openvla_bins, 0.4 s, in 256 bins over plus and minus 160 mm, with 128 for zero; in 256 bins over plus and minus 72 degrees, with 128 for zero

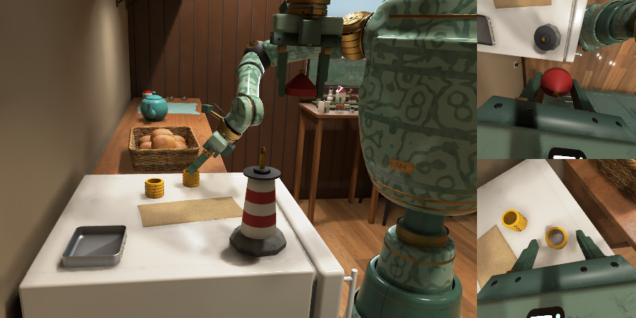R -116 15 1134, -66 66 35, 18 -31 93, 74. L 106 -118 704, -4 95 30, 100 3 5, 55. Base. Camera 421, 4 -95 -30

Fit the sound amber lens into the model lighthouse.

113 152 137 128 128 128 158 128 128 128 128 128 128 105 128 128 128
